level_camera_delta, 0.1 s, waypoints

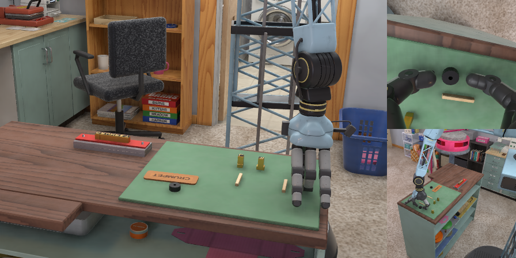R 279 544 1104, 0 100 -2, -10 -2 -99, 44, tips 0 -35 158, 30 125 157, 0 32 160, -30 125 156. Camera 1359, 1 35 94, 100 -3 0

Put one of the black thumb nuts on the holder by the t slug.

R500503501500501500501t500500500i500499500m500500500r500500500
